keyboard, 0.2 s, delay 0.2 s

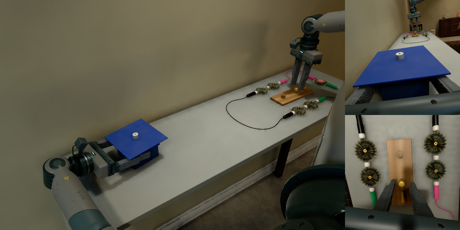R 529 587 1050, -2 100 -1, -31 0 95, 38. L -143 596 680, 74 21 64, 66 0 -75, 108. Base. Camera 640, -2 57 82, 100 3 0

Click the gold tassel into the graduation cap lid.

R> f6 s1 x10 L> x4
